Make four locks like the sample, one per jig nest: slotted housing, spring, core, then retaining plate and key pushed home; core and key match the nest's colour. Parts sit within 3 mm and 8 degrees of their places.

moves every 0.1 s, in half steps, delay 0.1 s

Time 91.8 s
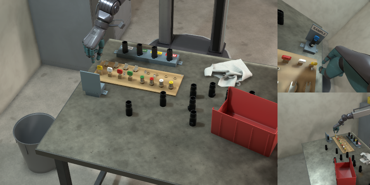C541 R446782626500600500432500427000t516540622i515568623m506536584r491531576l482532568e474727670

Rm500499497l501500499
R500500500500500500500
Rt500503500i500499500
Ri500499500
Rl501500500
Rt499503499i500499500
Ri500499500
Ri500499500
Ri500499500
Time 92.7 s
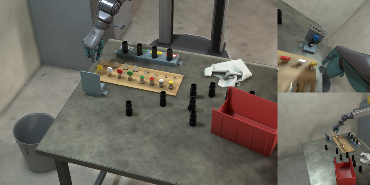C541 R446782626500600501432500427000t516542622i516564623m506536582r491530574l482531566e474727670

hold
Rt500503500
hold
Ri500499500
Rt499504499
Rt499502500i500497500m500501505r500501504l500501505
Rt499501500i500499500m500501502r500501503l500501502
Rt498491502i499510501m500500502r500501503l500501502
Rt499478503i499520501m500500501r500501501l500501502
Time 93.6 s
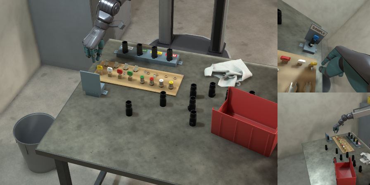C541 R446782626500600501432500427000t516540623i515564623m506537584r491531577l482532568e474727670

Rt498458501i500531499
Rt501462499i500529496m500500502r500500501
Rt501471497i501519497
Rt501484497i501512497
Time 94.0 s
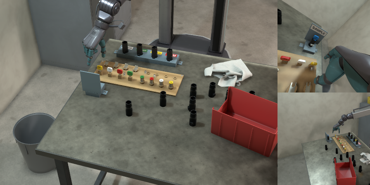C541 R446782626500600501432500427054t515498624i515598620m506537586r492532578l482532570e474727670

hold
Ri500503499
R500500500498506500500t500502499i500496501
R502500498496520498500t500506499i499492502
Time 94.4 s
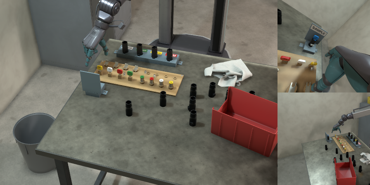C541 R446782626500600500431500428063t515491622i516602619m506537587r492531578l482532570e474727670

R504500498496534498500t500509500i500491503
R504502498496542498500t500510500i500493502
R504502498494546498500t500510498i500493499
R504500496494548498500t499511491i499491493
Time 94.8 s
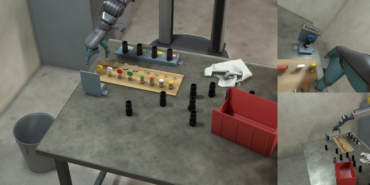C541 R447782626501600496413499451047t515502622i516592622m506537587r492531578l482532570e479728666

R504500496494548498500t500510487i500490487
R504502496494548498500t500509487i501490485
R504502498494548498500t501509491i501490490
R504500498494548498500t501510494i501490495
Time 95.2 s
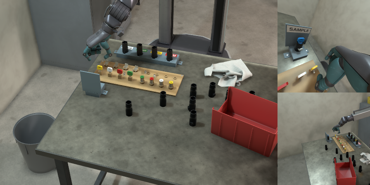C541 R448782625500600490401499485027t516515608i516578607m506537587r492531578l482532570e484728660

R504500498494544498500t501510497i501490499
R504502496496538498500t501510498i501490499
R502500496498526498500i501495499
R500500498t501502499i501496499
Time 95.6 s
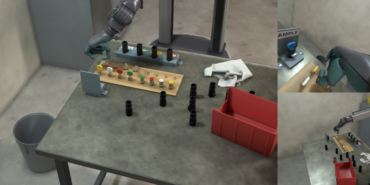C541 R448782624498599487401500513010t517527604i518567605m506536586r492531578l482532570e486728653

R500500500500502500500
Rt500501500i500498500
Rt500503500
R498500500t500501500
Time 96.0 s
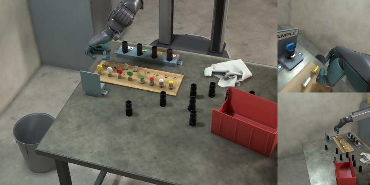C541 R448782624498599487401500514007t517529604i518565605m506536586r492531578l482532570e487728653

R498508500t500501499i500496499m500499499r500499498l501500499
R498526500t500501500i500499500m500500501r500500499l500500501
R500540502i500498499m500500499l501500500
R500546502i500502501m500501501l500500501
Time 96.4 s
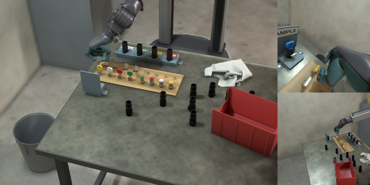C541 R448787624498599487401500514005t517530604i518564605m506536586r492531578l482532570e487733653

R500544500i500501500
R500542500m500500501
R500532500
R500516500
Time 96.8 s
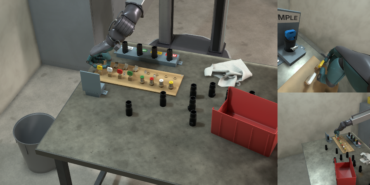C541 R448796624498599487401500514005t517530604i518565605m506536587r492531578l482532570e487740653

hold
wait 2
R500504500
R500508500
R498512500
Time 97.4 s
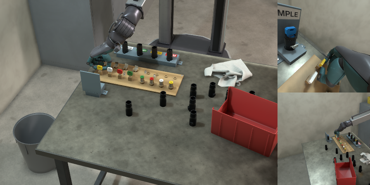C541 R449797624498599487401500514005t517530604i518565605m506536587r492531578l482532570e487741653

R498512500
R498510500500500498500
R498510500
R498510500
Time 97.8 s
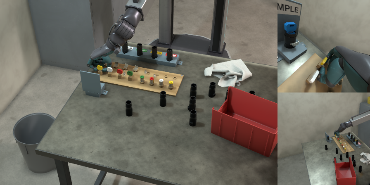C541 R448799624498599487401500514005t517530604i518565605m506536587r492531578l482532570e486744653

R500510500
R500508500
R500500500
hold
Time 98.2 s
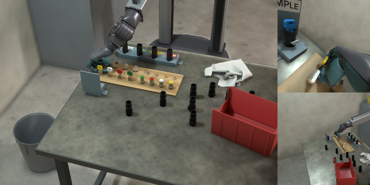C541 R448800625498599487401500514005t517530604i518565604m506536587r492531578l482532570e486744653

Ri500501501
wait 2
Ri499500501
Rt500502500i500499500
Rt500505500i500495499
hold
Ri501495499
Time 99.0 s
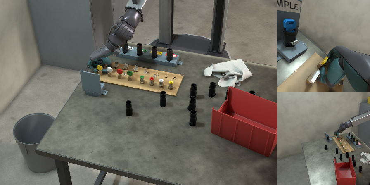C541 R448800625499599487401500514001t518533604i518562604m506536587r492531578l482532570e486744653

Rt500502500i501496499
Ri501496499
Rt500502500i500496499
Rt500503500i500496499
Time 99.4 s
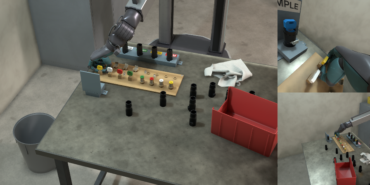C541 R448800624499599487401500514000t518536604i519557603m506536587r492531578l482532570e486744653

Rt500501500i499500500
R500502500t500502498i500498499m500499498r500499498l501500499
Rt501503497i501497498m500498496r500499496l502499496
Ri501496498m500498496
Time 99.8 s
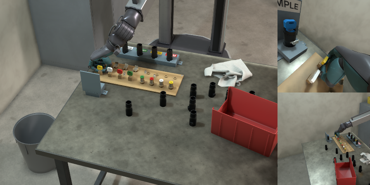C541 R448800625499599487401500514000t517537603i519556603m506536586r492531577l482532570e486744653

Rt500503499i501496498m500498496r500499496l502499496
R500502498m500498496r500499496l501499496
Rm500498496r500499496l501499496
Rm500499496r500499496l501500497
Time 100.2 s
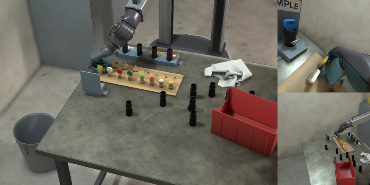C541 R448800624499599487401500514000t518538604i520555603m506533581r492530573l483530564e486744653

R498504500m500499496r500499496l501500498
hold
R498502500m500500497r500499496l500501498
hold
hold
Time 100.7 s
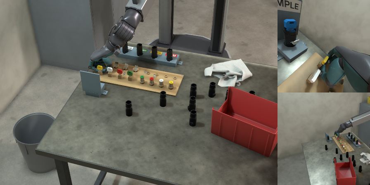C541 R448800624499599487401500514000t518538604i520555602m507532575r492528567l483531559e486744653

Rm500500497r500500498
hold
R498504500
hold
hold
R498502500
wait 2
R500496502
R500492502
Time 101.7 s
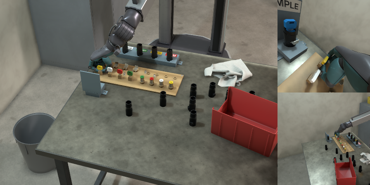C541 R448800625499599487401500514000t518538604i520555603m507532572r492528567l483531559e486744653

R500490502t500504498r500501498
R500488504
R500486504500502502500
R500488502
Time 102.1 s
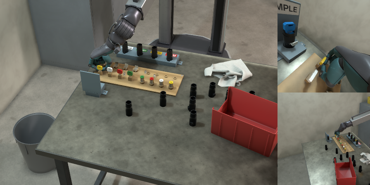C541 R449798625498599487401500514000t517538604i520555603m507532572r492529566l483531559e487742654

R500494502
hold
hold
hold
R500476502
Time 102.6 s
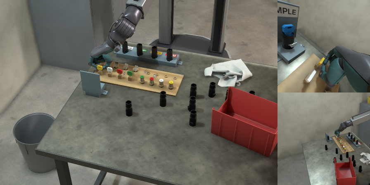C541 R449797626498599487401499515000t517538604i520555603m507532572r492529566l483531559e487741654

R504450504502498500500
R514430501508488498500
R528424493514476497500
R547448486524462499500
